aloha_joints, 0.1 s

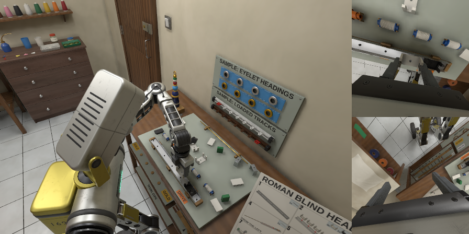R joints 145 73 -101 122 -53 115 -124, 270 -300 315, 0 0 -100, 0 100 0, 110. L joints 105 50 -107 129 -86 80 105, 336 168 96, 1 0 -100, 47 -88 0, 55. Torso joints 353. Base. Camera 259 -367 862, 8 77 -64, 99 -11 -1
[1.827, 0.878, -1.862, 2.244, -1.505, 1.398, 1.824, 0.50, 2.527, 1.279, -1.771, 2.131, -0.922, 2.012, -2.168, 1.00, 0.353, 0.000, 0.000, 0.000]

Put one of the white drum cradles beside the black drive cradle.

[1.798, 0.881, -1.888, 2.262, -1.546, 1.366, 1.798, 0.46, 2.527, 1.280, -1.771, 2.131, -0.923, 2.012, -2.168, 1.00, 0.353, 0.000, 0.000, 0.000]
